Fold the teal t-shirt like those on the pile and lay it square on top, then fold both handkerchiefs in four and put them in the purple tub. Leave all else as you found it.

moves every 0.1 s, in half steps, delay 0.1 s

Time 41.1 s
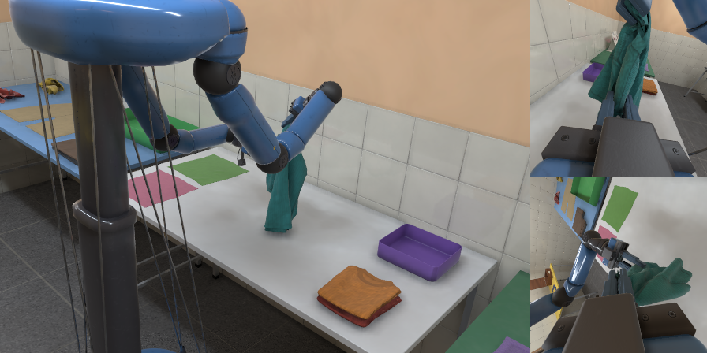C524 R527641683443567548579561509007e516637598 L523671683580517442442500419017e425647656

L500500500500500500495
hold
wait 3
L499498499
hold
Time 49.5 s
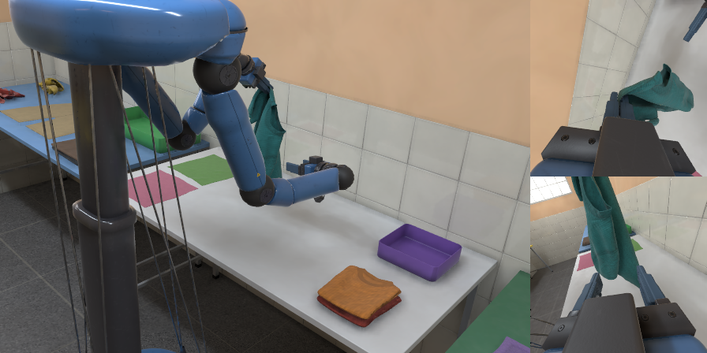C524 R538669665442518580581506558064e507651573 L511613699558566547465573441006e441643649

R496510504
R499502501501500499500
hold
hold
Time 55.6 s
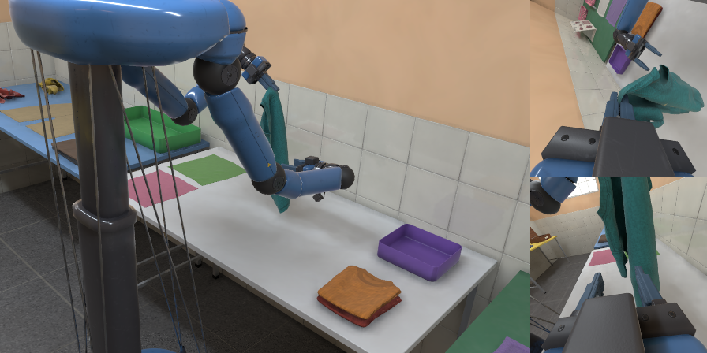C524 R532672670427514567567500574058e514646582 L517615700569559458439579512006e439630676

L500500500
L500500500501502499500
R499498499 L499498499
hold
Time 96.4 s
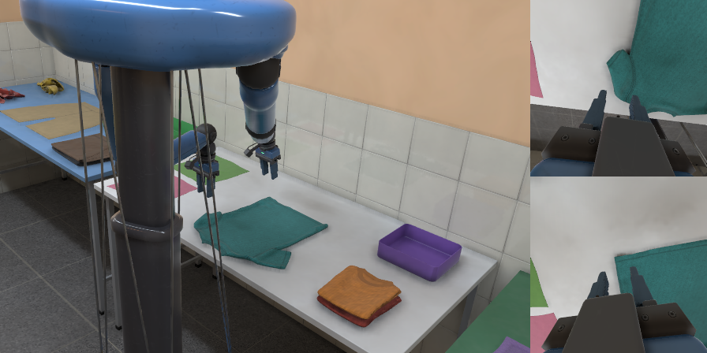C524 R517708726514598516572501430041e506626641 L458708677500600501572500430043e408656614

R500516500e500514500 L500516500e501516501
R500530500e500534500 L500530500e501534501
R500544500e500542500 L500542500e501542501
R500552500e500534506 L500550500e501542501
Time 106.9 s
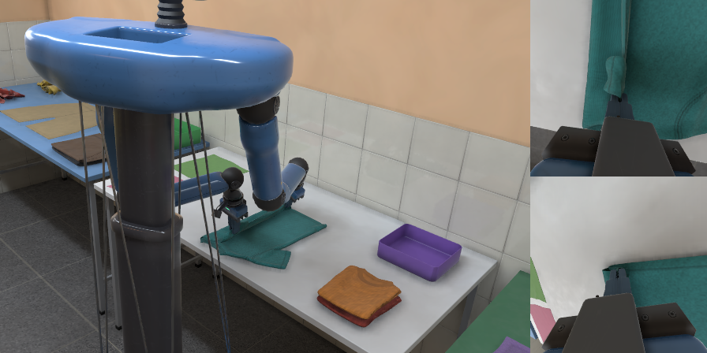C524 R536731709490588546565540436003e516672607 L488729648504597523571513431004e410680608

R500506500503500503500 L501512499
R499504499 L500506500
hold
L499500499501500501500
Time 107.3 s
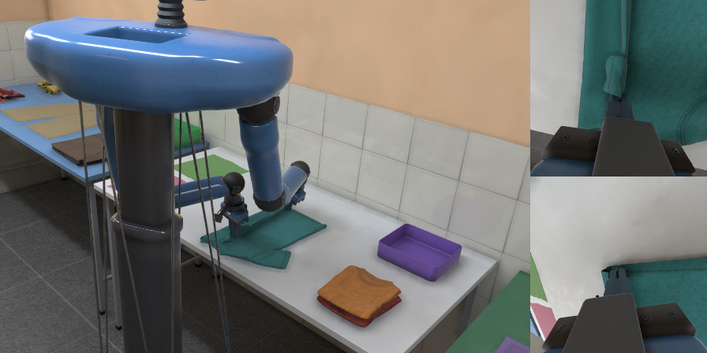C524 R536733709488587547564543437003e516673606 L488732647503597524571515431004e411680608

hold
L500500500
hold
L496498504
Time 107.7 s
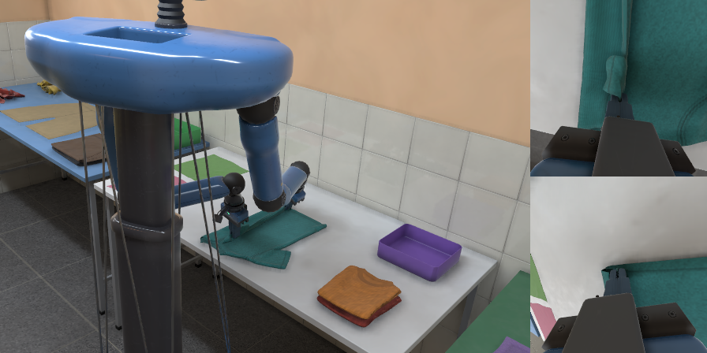C524 R536733709488587547564543437003e516673606 L488733647503597524571515431004e411680608

L490498509
L488498514
L489498512
L491498508
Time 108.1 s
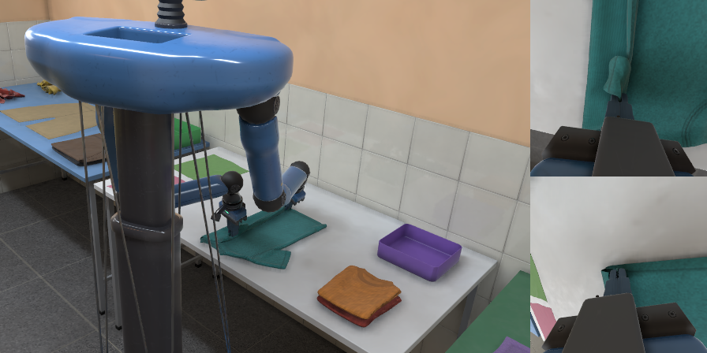C524 R536733709488587547564543437003e516673606 L487732649503597524571515431004e410680608

hold
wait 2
R500500500500500500519 L500500500500500500526
hold
hold
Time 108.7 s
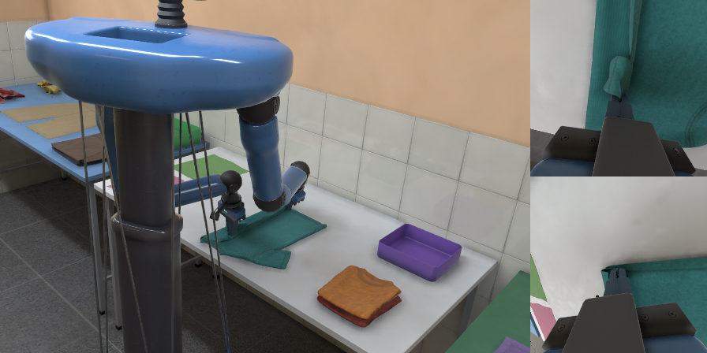C524 R536733709488587547564543437003e516673606 L485732650503597524571515431004e409680608

R500498500
hold
hold
L501498499
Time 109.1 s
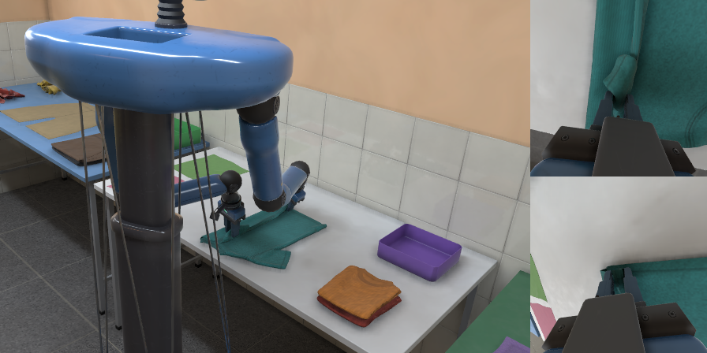C524 R536733709488587547564543437022e516673606 L485732650503597524571515431030e409680608

R503498497 L506498495497500497500
R507496493 L513498488495500494500
R512492489 L521498478492500491500
R516488485 L528496472486502488500
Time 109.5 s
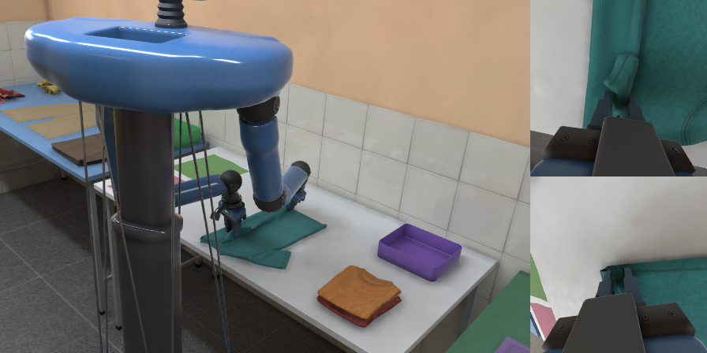C524 R536733709488587547564543437022e516673606 L486732649504597523571513431030e409680608

R516488482 L533496468484502485500
R515490484500500500503 L533496468484500485500
R514490485 L528494472484500485500
R514486482499500499505 L522492477485500484503
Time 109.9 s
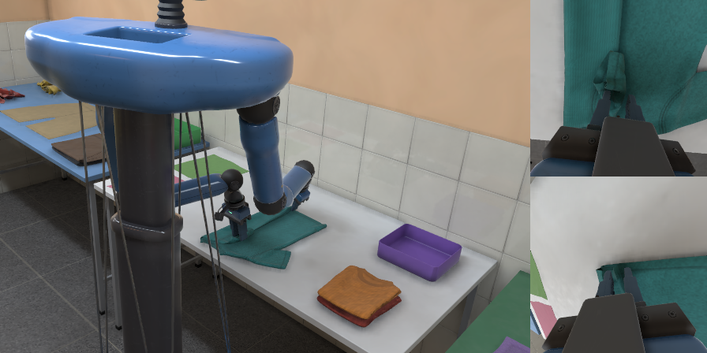C524 R540731705488587547564543437022e517674603 L493731643514598513571499430030e410680608

R512478478500500497500 L512484484489500485500
R508470476500502494500 L503474489495500488500
R508466476499502493500 L500468494499498490500
R507466478499500496504 L500466497500498492500
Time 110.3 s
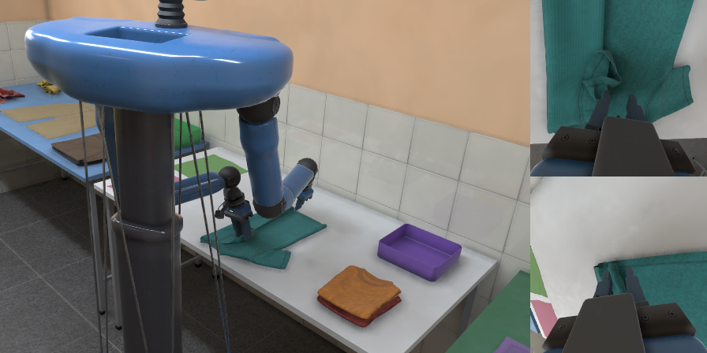C524 R543727701489587548565542437027e516675599 L497729638524597504570485431033e408680607

R504468478499500496500 L500464497502498493500
R507466478499498493500 L500464497503496492503
R508466476496496490500 L496466501505492490500
R507468475496494487500 L493468507505490490500
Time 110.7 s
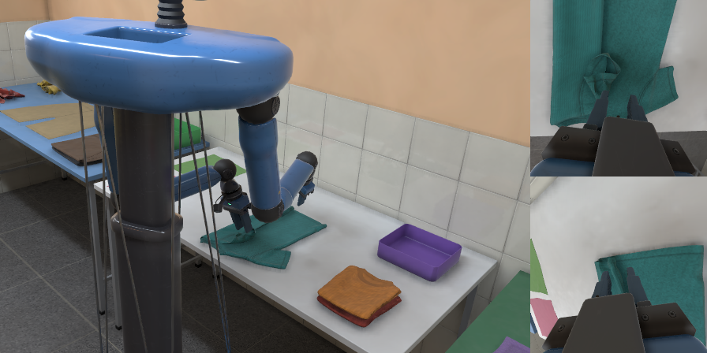C524 R544718695494588547567538436031e515676596 L497720637532595506571481432036e405680606

R507468475496492487500 L487468512505488490500
R507470475496490487503 L481468515506486489500
R505474476498492489500 L481472515505488490500
R505478479498494491500 L484476515505490493503
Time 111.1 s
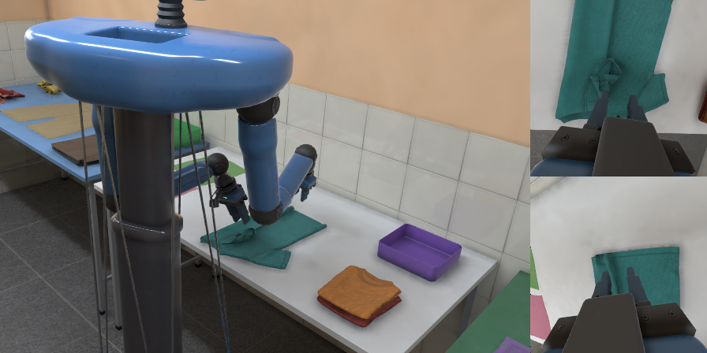C524 R546712690499589545573531439031e513677593 L495713639537592512574478437036e400680604

R505484485497494494500 L487482512503492494500
R502488490499496496500 L491488508502496496500
R502494496 L496494504501498499500
R500498497499500499500 L499498501
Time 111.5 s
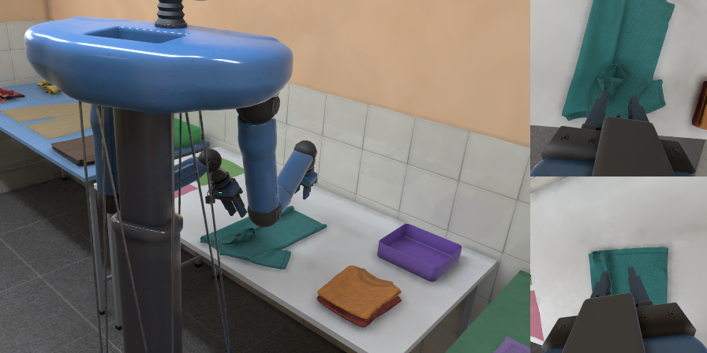C524 R547707686503590543578525442034e513678591 L491708642541589517577475442039e396680603

hold
hold
hold
hold
L500506503497496503497
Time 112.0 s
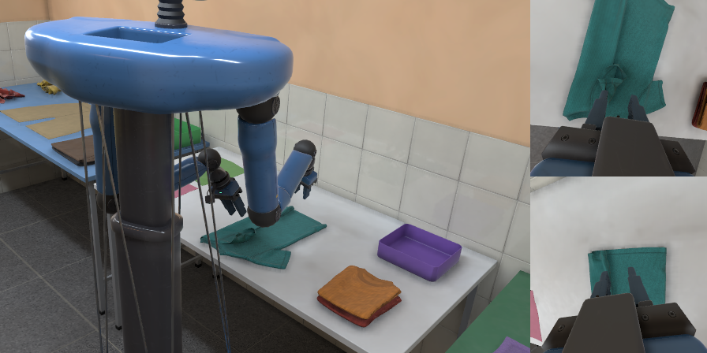C524 R547707686504590543578524442034e513678591 L491708643541589518578476442039e396680603

L501512504495490507500
L501520507491486511500
L501528510486484515500
L501532510486482515500
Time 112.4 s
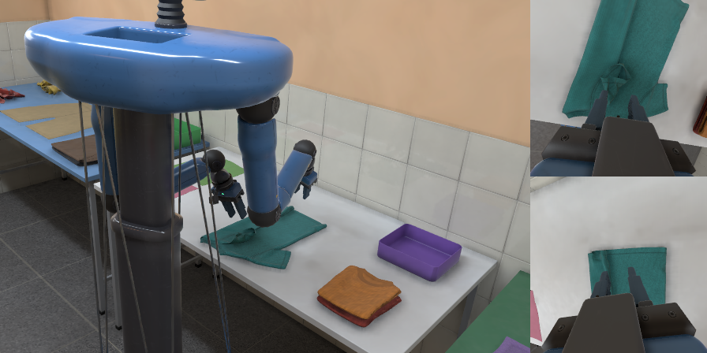C524 R547707686504590543578524442034e513678591 L491712644534593516583478450036e399680604

L501532510486480515495
L500534508486480518500
L500534508488480516500
L500536508488482516500
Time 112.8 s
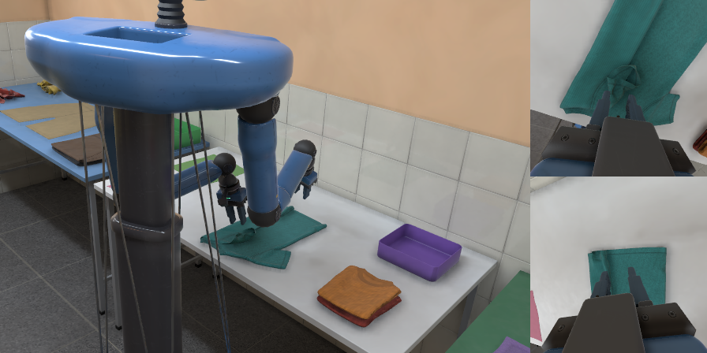C524 R547707686504590543578524442034e513678591 L491720646520597510592484465031e407680608

L500538508488482516500
L500540508489482518500
L498540510491484519500
L498534507494488514500
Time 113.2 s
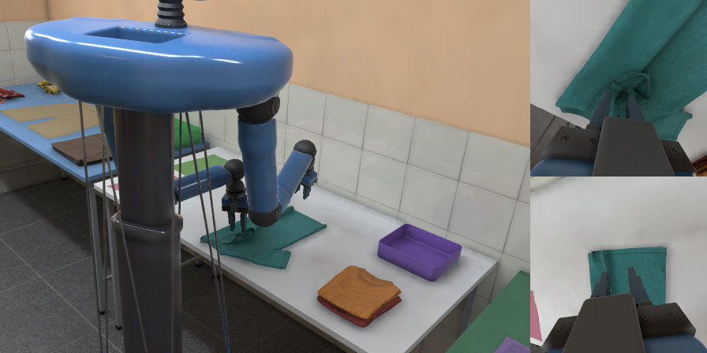C524 R547707686504590543578524442034e513678591 L491728648506600503598495479031e415679611

L499528501497494508500
L499522499498498504500
L500514500
L500506500
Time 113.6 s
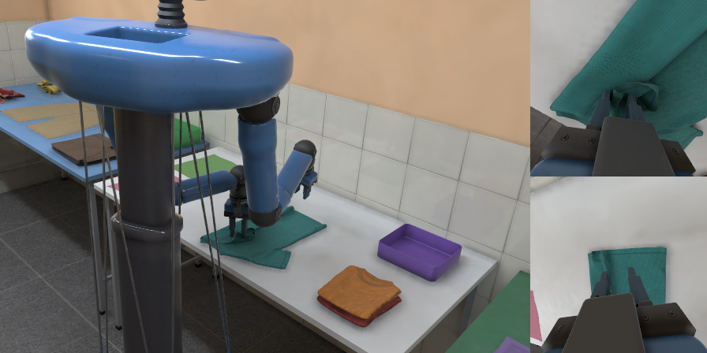C524 R547707686504590543578524442034e513678591 L491734648500600500599500484031e419678613

L500502500500500500497
L500500500500500500509
hold
hold
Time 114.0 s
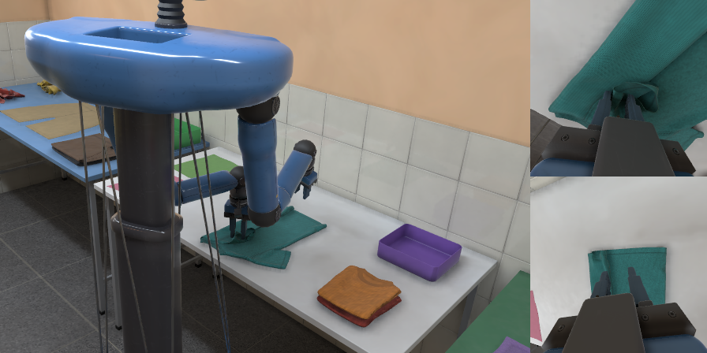C524 R547707686504590543578524442034e513678591 L491735649500600500599500484028e419678613

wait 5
L500500500500500500490
L500500500500500500490
L500500500500500500490
hold
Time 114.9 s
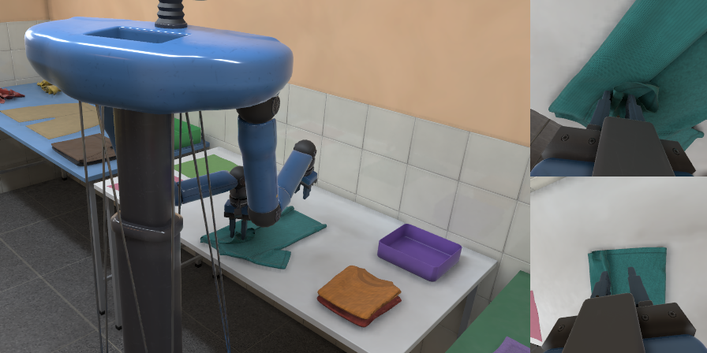C524 R547707686504590543578524442034e513678591 L491735649500600500599500484030e419678613

hold
L500500500500500500490
L500500500500500500490
L499500499500500500495
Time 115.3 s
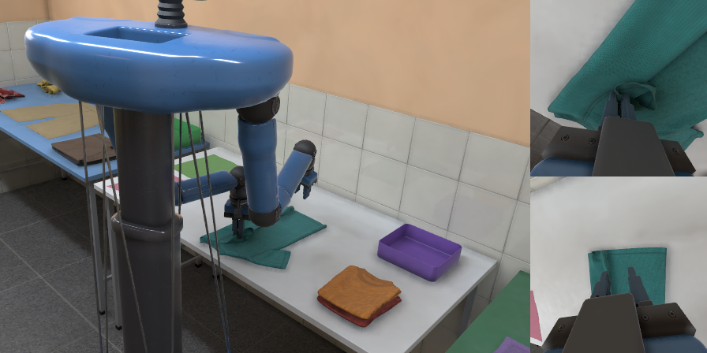C524 R547707686504590543578524442034e513678591 L491735649500600500599500484009e419678613

L499500499500500500495
L500500500500500500495
hold
hold
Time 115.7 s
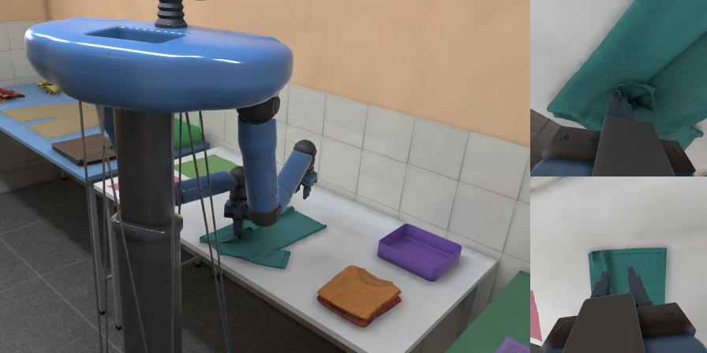C524 R547707686504590543578524442034e513678591 L491735649500600500599500484003e419678613

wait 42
L500492497500506497500
L502484496502514496500
L502478493502524493500
L505476490500530492500
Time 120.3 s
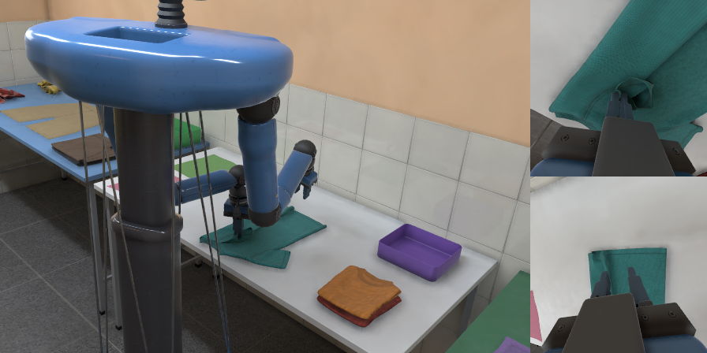C524 R547707686504590543578524442034e513678591 L491733648502600501598498479003e418678613

L506480489500532492500
L508486488502534490500
L508490485503534492500
L508492485502534493500
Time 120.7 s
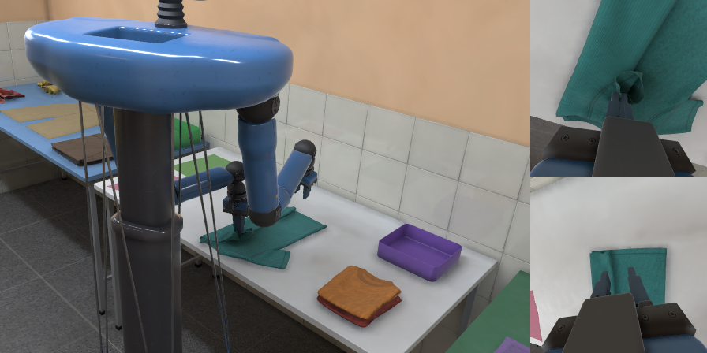C524 R547707686504590543578524442034e513678591 L492729646509600500589492456003e415679611

L511492485502534493500
L512494484503534492500
L512496484503534492500
L509498483503532494500
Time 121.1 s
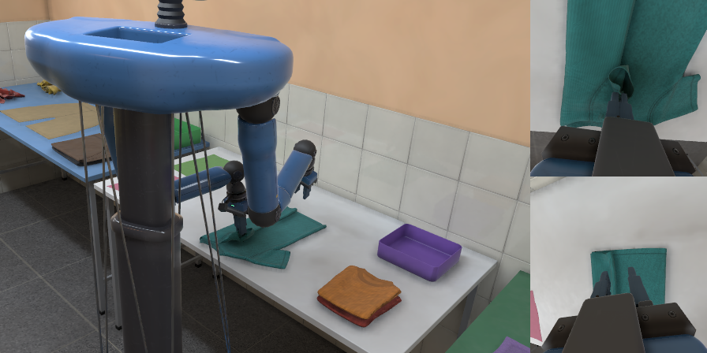C524 R547707686504590543578524442034e513678591 L495727642515599500574489434003e413679610

L509500483505532493500
L512502484505534493500
L512506484505534493500
L512508484505534493500
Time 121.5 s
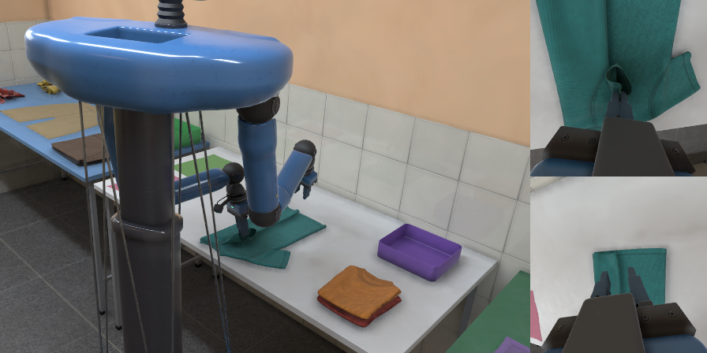C524 R547707686504590543578524442034e513678591 L497727639519598499557488419003e412679609

L509510483506534495500
L509510483507532493500
L509512483506532495500
L509512483506534495500
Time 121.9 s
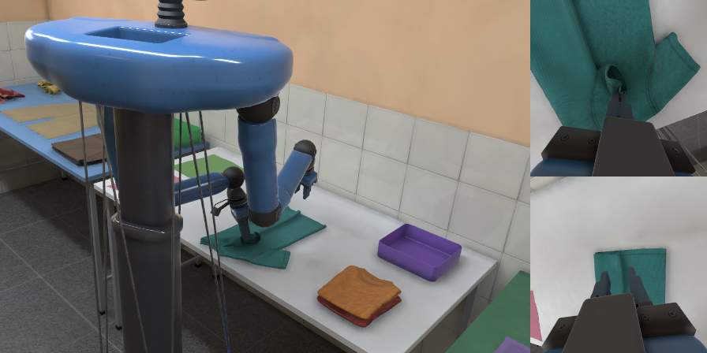C524 R547707686504590543578524442034e513678591 L499730635524597498530490405003e411679609

L508514488504530496500
L505514490504522499500
L505510493504516499500
L503508494503512497500
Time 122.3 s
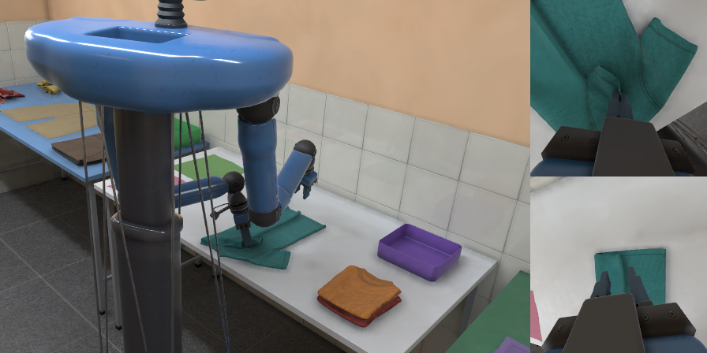C524 R547707686504590543578524442034e513678591 L501733632525597496509494401003e411680608

L502504496501508499500
hold
hold
hold
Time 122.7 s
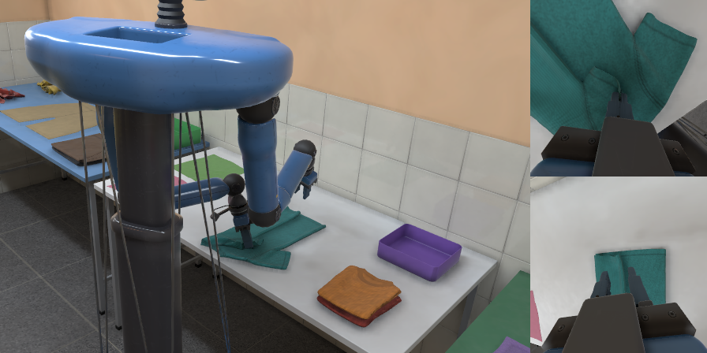C524 R547707686504590543578524442034e513678591 L502734632526596496502495400003e411680608

hold
hold
hold
L500500500
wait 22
R500508506496502501500
R499518511490502501500
R502530517484504501500
R502540520482506500497
